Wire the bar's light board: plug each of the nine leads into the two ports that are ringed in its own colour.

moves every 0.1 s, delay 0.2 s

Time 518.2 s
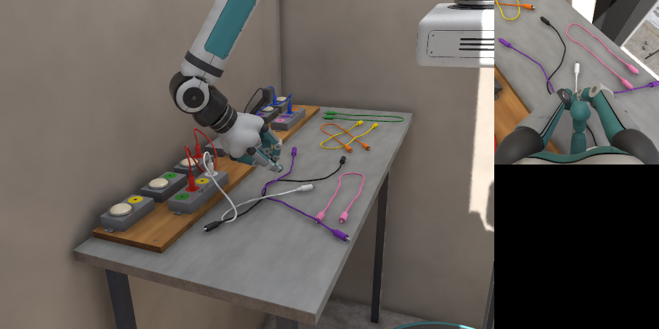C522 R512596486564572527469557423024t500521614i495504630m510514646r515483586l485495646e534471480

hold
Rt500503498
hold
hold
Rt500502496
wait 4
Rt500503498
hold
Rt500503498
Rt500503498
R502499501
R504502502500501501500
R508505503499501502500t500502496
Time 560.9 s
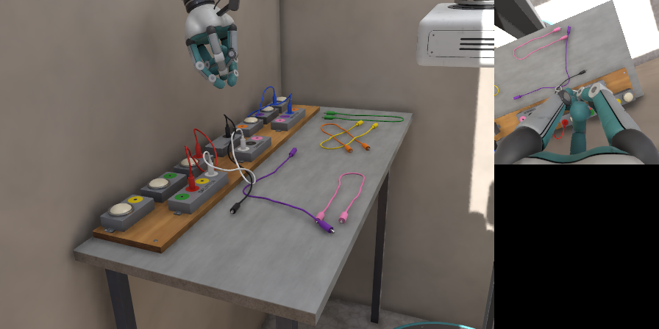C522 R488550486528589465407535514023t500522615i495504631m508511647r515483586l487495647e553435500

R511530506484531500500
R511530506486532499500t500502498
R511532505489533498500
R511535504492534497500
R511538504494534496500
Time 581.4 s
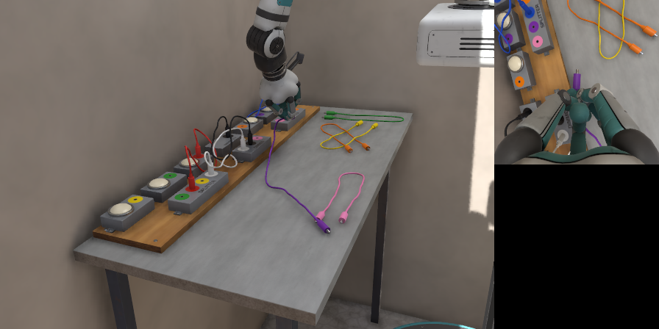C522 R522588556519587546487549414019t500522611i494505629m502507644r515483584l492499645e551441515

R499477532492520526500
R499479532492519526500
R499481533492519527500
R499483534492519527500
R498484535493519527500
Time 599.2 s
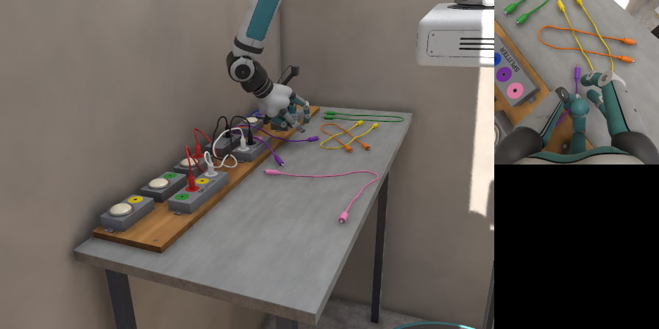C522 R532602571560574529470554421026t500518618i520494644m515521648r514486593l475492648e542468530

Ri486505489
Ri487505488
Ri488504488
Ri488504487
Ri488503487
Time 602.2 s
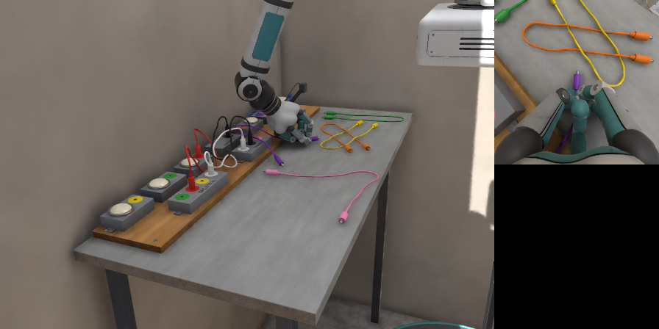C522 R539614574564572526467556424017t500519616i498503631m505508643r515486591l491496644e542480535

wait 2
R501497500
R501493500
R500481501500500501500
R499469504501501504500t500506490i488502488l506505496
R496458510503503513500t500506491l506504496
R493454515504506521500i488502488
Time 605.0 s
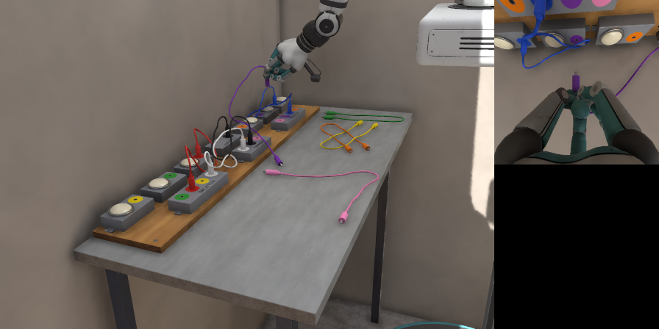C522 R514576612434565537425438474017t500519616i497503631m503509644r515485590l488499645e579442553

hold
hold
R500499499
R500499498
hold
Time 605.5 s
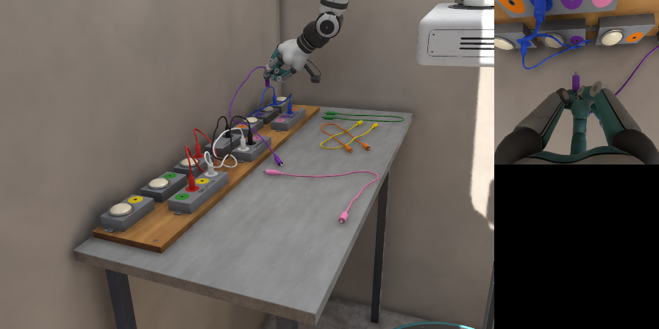C522 R514576612433565537426438474017t500520616i497504631m503509644r515486590l488499645e579443553

hold
hold
hold
hold
hold
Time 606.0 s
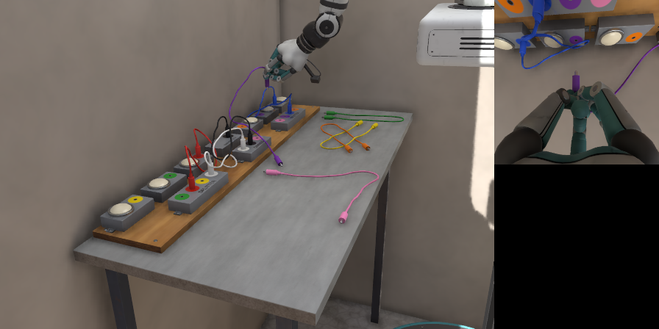C522 R514576612433565537426438474017t500520615i497504631m503509644r515486590l488499645e579443553

R497504501
R494511503
R490519505500500499500
R488524506
R489524505500500499500
R492522503500500499500
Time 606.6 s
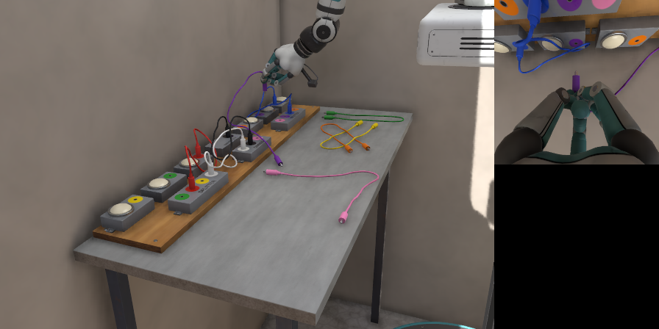C522 R511581613434565537425439474017t500520616i496504630m503509644r515485590l488499645e577447555

R496517502
R498512501
R500506500500500500500
hold
hold
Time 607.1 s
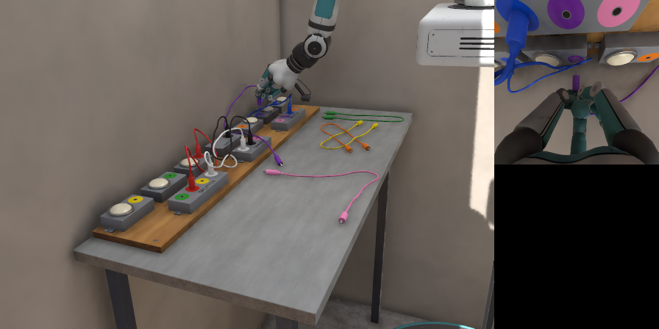C522 R507592616435566537425440474017t500520615i497504631m503509644r515486590l488499645e572457559

hold
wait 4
R504501498
R507503497
R507505497
R505506498
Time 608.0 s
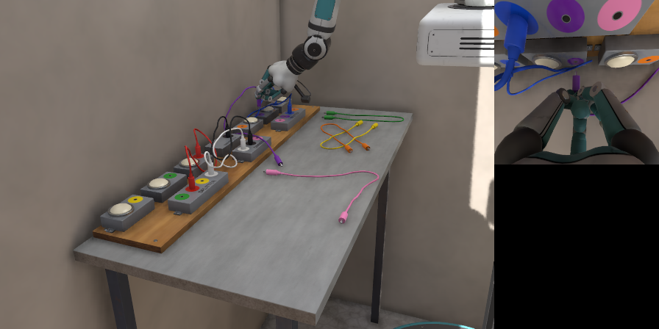C522 R507592615435566537424440474017t500520616i497504631m503509644r515485590l488499645e572457559

R502506499
R499505500
R497503500
R495500501
R493498502
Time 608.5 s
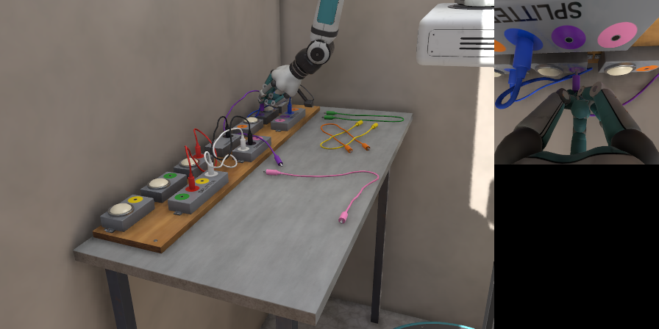C522 R509596615435566537424440474017t500520615i497504631m503509644r515485590l488499645e572460560

R492499503
R492499503
R493499503
R493499502
R494499501
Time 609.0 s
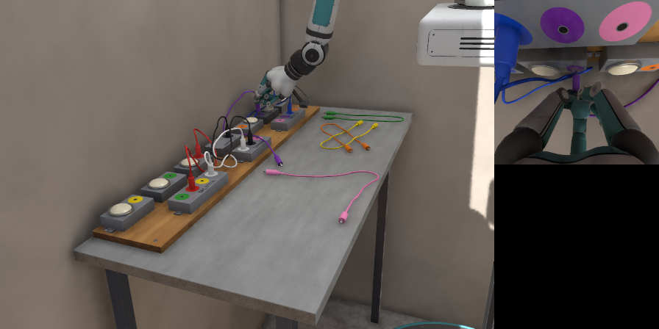C522 R505596616435566537424440474017t500520616i496504630m503509644r515485590l488499645e570461560

R496499500
R499499500
R504499499
R508498498
R511496497
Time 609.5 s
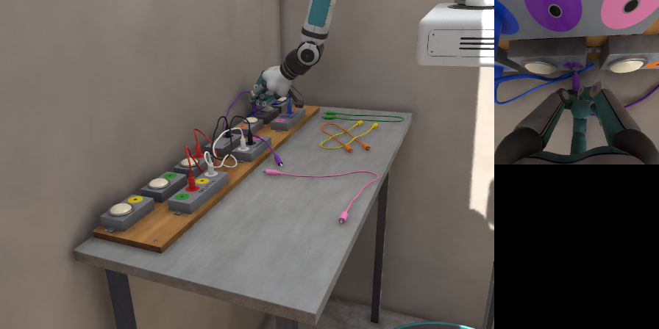C522 R502596617435566537424440474017t500520615i496504631m503509644r515485590l488499645e569462559

R511495496
R509494497
R506493498
R503494498
hold
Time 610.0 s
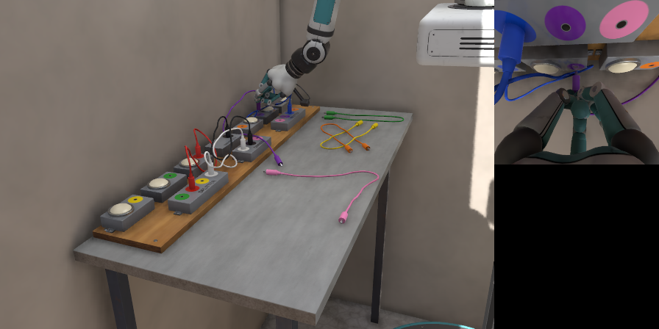C522 R507595616435566537424440474017t500520615i496504631m503509644r515485590l488499645e571460560

hold
hold
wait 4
R501500499
R502501499500500501500
R502502499501500502500
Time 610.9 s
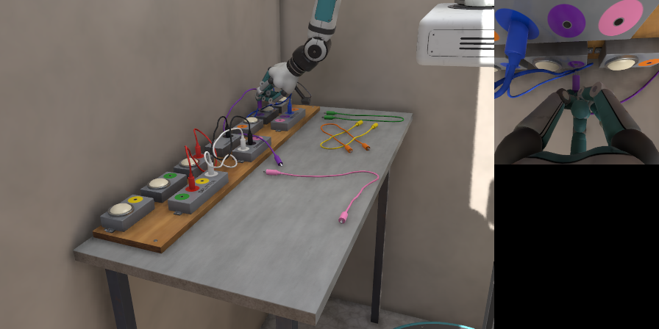C522 R507594616435566537424440474017t500520615i496504631m503509644r515485590l488499645e572458559

R502503499501500502500
R501504499502500503500
R501503499502500503500
R502503499501500503500
R501502499501500502500
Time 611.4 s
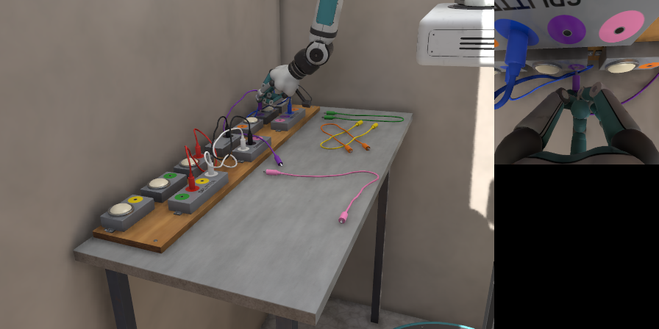C522 R508595615433564538426438473017t500520616i496504630m503509644r515485589l488499645e572461560

R501502499
R501502499
R501503499
R501503499
R501503499
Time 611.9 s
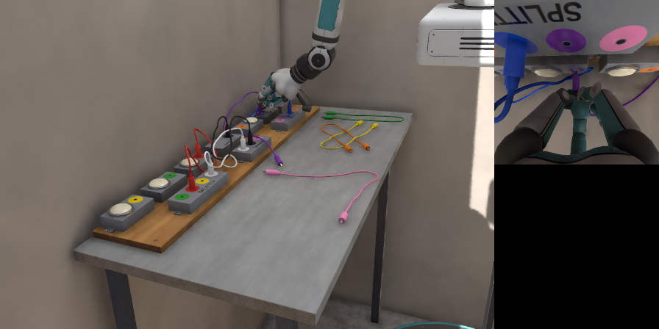C522 R508597615431561538428436472017t500520615i496504631m503509644r515485590l488499645e572463561

hold
hold
R501501499
hold
R501502499
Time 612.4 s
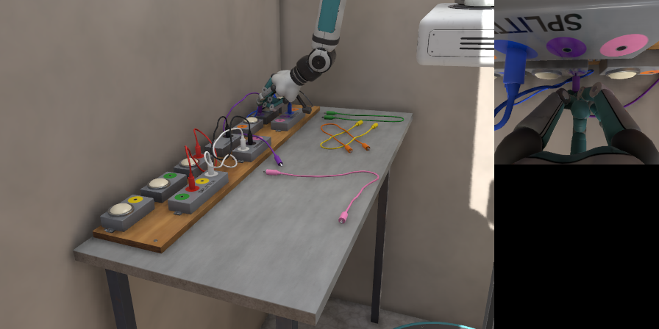C522 R508598615431561539428436472018t500520614i496505630m502510644r515485590l488499645e571464562

R500505499498500496500
R499509499496500493500
R500510499
R503512498
R504511498
R505512497m496489493l511499495
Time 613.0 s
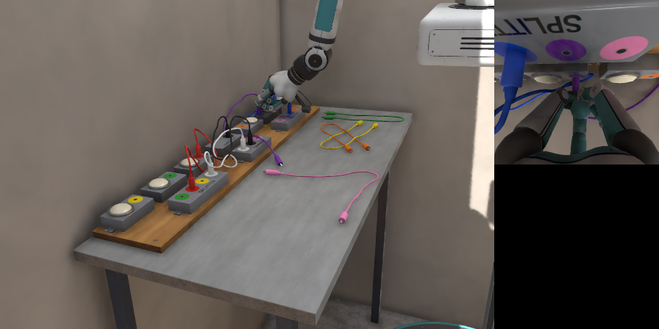C522 R507600615434566537425439474019t500520616i496504630m500511644r515485589l486501645e571465561

R504511498t500506491m497487493l512497495
Rm496487493l511498495
R502510498
hold
R502507499
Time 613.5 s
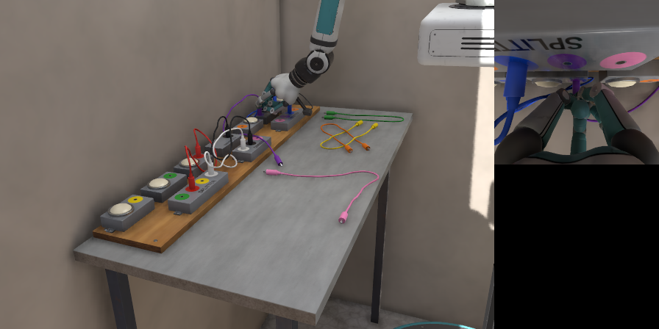C522 R508601615434565537426439474022t500520615i496505631m498516644r515485590l484505645e571466562

R499500500
R497493501
R498493501
R500496501t500506492l509502495
R501498500m492493494l507504496
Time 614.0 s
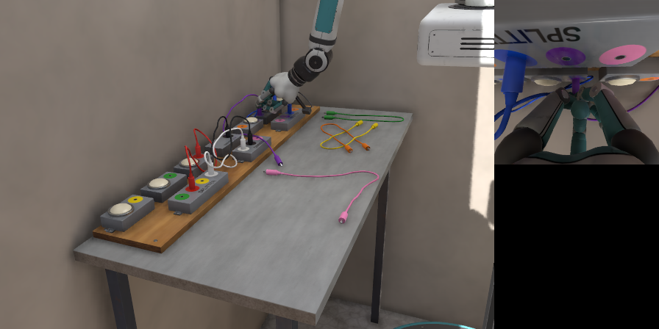C522 R508600615434566537425439474019t500520615i496504630m500512643r515485589l486501645e571464561

Rt500506492l507505496
Rt500504495i490500492m503505500l495498500
Ri489500488m505506500l492497500
Rm506506500
Rt500505495m505503501l498497501
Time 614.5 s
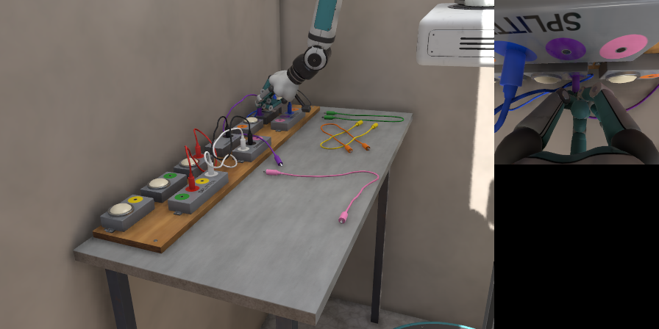C522 R507600616435566536424440475019t500520615i496504631m503512644r515485590l485499644e571464561

Rm503498502l503498502
Rt500505495m501496502l506499501
Rl505500501
Rm500497501
hold
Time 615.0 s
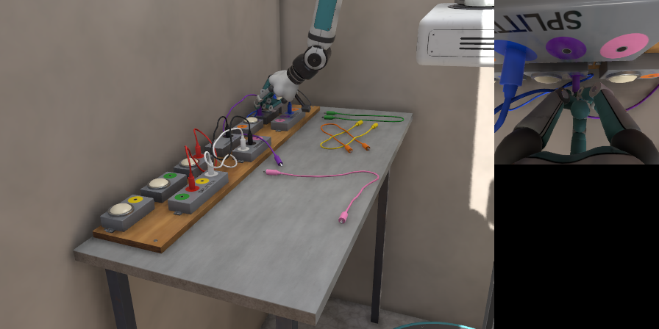C522 R507600616435566536424440475022t500519617i496504630m509514646r515485589l484496646e571464561

Ri489501488
Rt500505494
Rt500505493
hold
R502497499t500505494
R507487496
R514474491499501499500t500505495
R523463486499502499500
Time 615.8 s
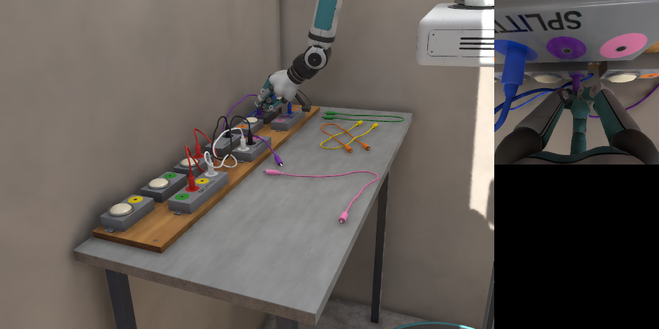C522 R508599615435566536424440475021t500520617i496504631m509512647r515485590l486496647e571463561

R529457482500502497500
R531455480503500490500
R530458480506498483500t500504493i488501488
R526464482507495478500
R523471484506493475500
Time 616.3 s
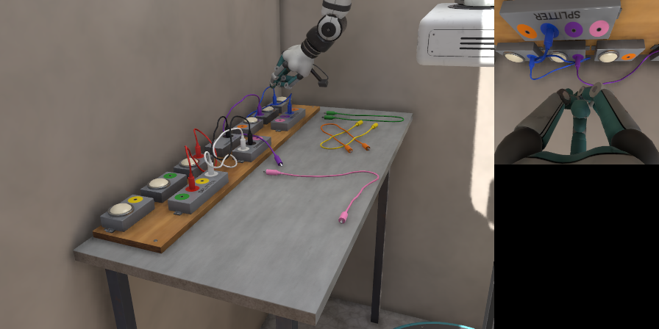C522 R521579608442572539418448475021t500520616i497504632m509511647r515485590l486496647e578442552

R521475485502492476500
R520477485498491478500
R517482491497493483500t500505495
R510489495497495490500
R505494496496496495500
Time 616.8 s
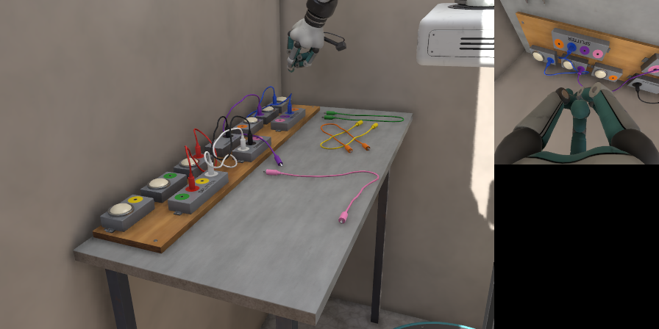C522 R533565599469588537409485461021t500519616i496504631m509511647r515485589l486496647e585424535

R504494496495496497500
R505493497495497497500i489501488
R506493497496497497500t500505493i489500488
R507494496497497497500
R509492495495496497500
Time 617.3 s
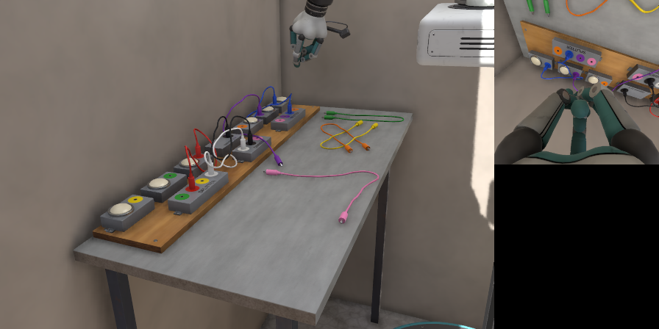C522 R536562597476593529411490456021t500520616i496504632m509511647r515485590l486496647e588421532

R514487493490494497500
R519482490486492498500t500505494
R522478487485493501500
R523478486488495503500t500505494
R520482487493498503500t500505494i489501488
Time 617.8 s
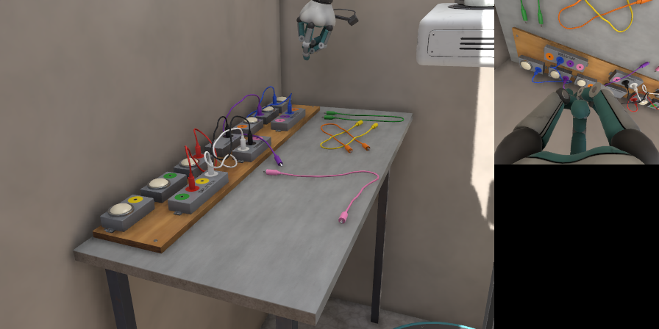C522 R543556593477597511415486449021t500520617i496504631m509511647r515485589l486496647e593418530

R515487489
R509493494t500504493i489501488
hold
Ri489500488
Rt500505494
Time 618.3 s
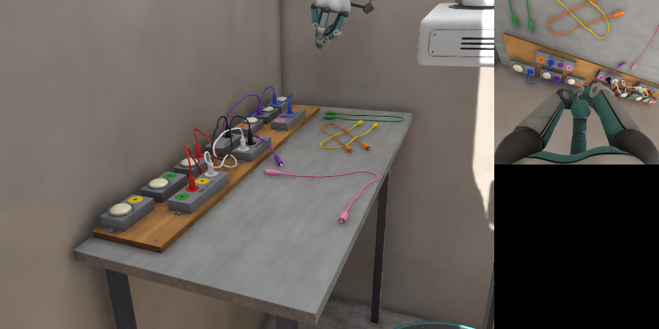C522 R551549587474597502417479448021t500520616i496504632m509511647r515485590l486496647e601414525

Rt500505495
hold
Rt500505495i489501488
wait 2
R494507490498502499500
R487515480495505497500t500504493i489500488
R480523471492510494500
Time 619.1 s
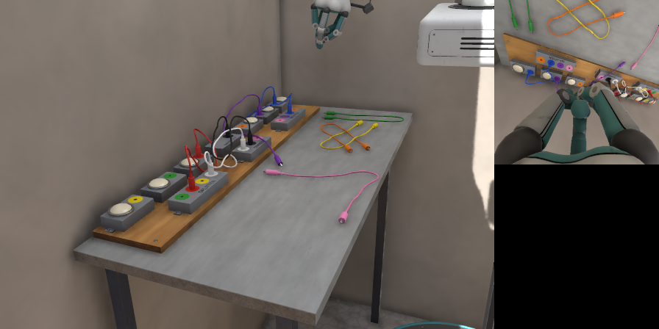C522 R550549587474597502417479448021t500520616i496505632m509511647r515485590l486496647e601414525

R475527465491515492500
R473530462491517491500
R473531461492518491500t500505495
R474532462494518490500
R474532462496518490500t500505495
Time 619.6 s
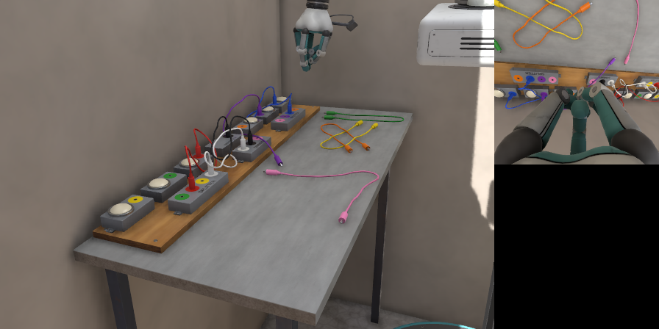C522 R538563570486599492405485472021t500520616i496504631m509511647r515485589l486496647e589419528

R474532462497517490500i489501488
R475533462498517491500
R475534463500516491500t500504493i489500488
R476534465501514492500
R479533469501510494500
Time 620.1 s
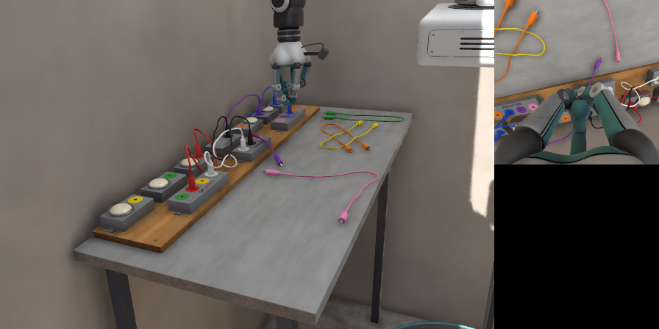C522 R524581550502599488400502504021t500520616i496505631m509511647r515485590l486496647e569430528

R483530474501506496500
R489525482500502497500t500505495
R494519490i489500488
R498511496500499500500t500505495
R501503499500499500500
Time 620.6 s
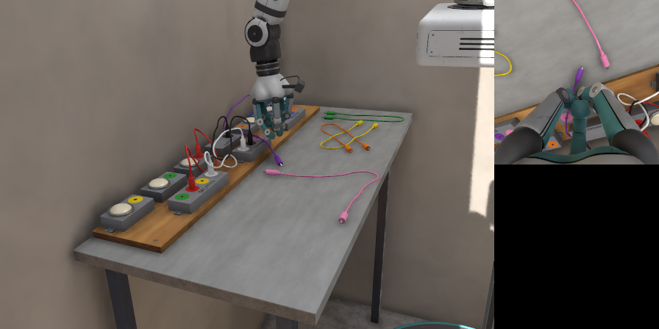C522 R515597536511599489402513516021t500520616i496504631m509511647r515485589l486496647e552444524

Ri489501488
hold
Rt500504494i489500488
Rt500504493
R501499501t500504494
R501499502
hold
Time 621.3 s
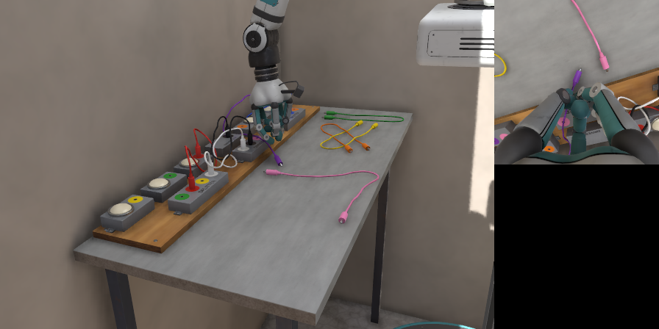C522 R514599536511599489402513515021t500520615i496505631m509511647r515485589l486496647e550446523

Rt500505495
R502499500t500505495
Rt500505495i489501488
hold
hold
Rt500504494i489500488
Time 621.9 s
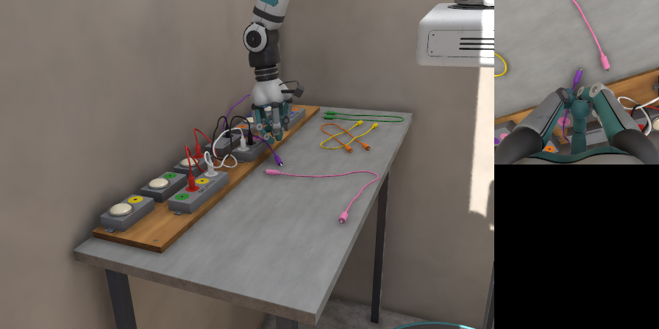C522 R514599536511599489402513515021t500520616i496505631m509511647r515485589l486496647e551446524

Rt500504493
Rt500504494
hold
hold
Rt500505495
Ri489500488
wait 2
Rt500504494i489500488
hold
R501499501500501500500t500504494
R501500501499505500500
R501501501499510500500
R501503502498517499500t500505495
R501504503497522499500i489500488
R501504503497522499500
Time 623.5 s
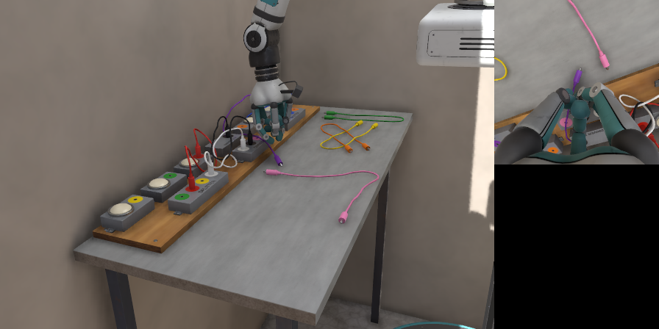C522 R514599536510599488403513522021t500520616i496505631m509511647r515484589l486496647e551447524

R501503503498519499500
R501501502499513499500t500504494i489500488
R501501501499508499500
Rt500504494
hold
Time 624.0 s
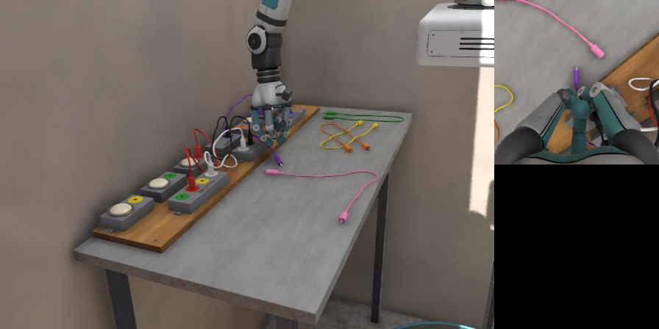C522 R514601537507598481417517553021t500520616i496505631m509511647r515485590l486496647e551449528

hold
Rt500505495
Ri489500488
Rt500505495
hold
Rt500504494i489500488
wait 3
R502501500
R502505500499500500500t500504495
R501509500498499500500i489500488
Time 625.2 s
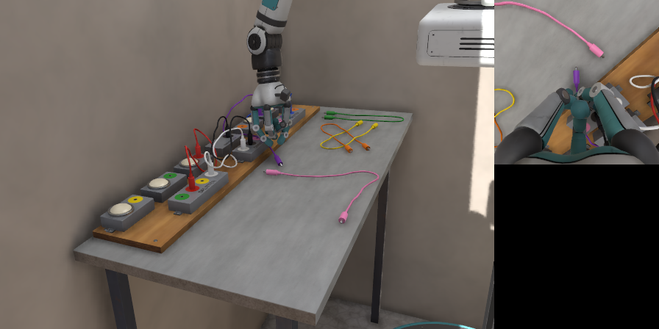C522 R514601537507598480418517555021t500520616i496505631m509511647r515484589l486496647e551449528

R501511500497499499500t500505495
R501512500
R500512501498500500500t500504494
R500511502i489500488
R500507503t500504494
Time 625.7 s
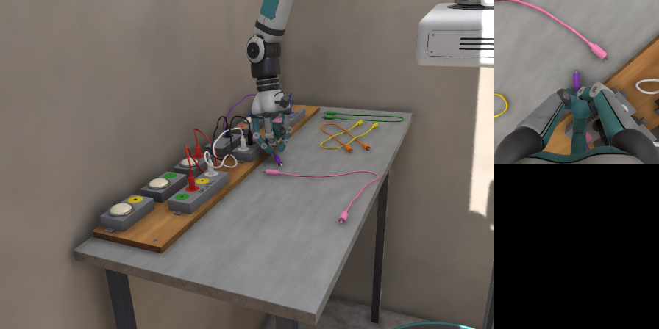C522 R514607537509597477418520554021t500520616i496505631m509511647r515485589l486496647e549454530

R501504503500500500500
R501502501i489500488
Rt500505495
Rt500505495
hold
